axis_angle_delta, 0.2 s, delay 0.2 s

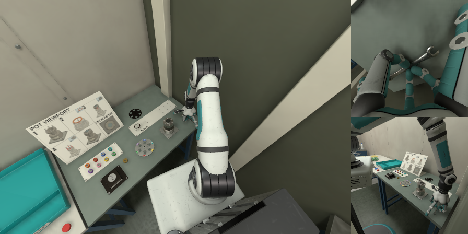R 559 -194 2, -1 0 -100, 47 -88 0, 8, tips 0 -12 132, 113 -37 128, 7 9 131, -7 10 131, -110 -36 130. Camera 11 156 885, 55 -24 -80, -40 -92 0

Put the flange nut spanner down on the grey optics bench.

position: 0.0 0.0 0.0; rotation: -0.16 -0.25 0.96 0.1; gripper: 0.8; thumb: 0.0 -0.1 0.0; index: 0.0 0.0 0.0; middle: 0.0 0.1 0.0; ring: 0.0 0.1 0.0; little: 0.0 -0.1 0.0
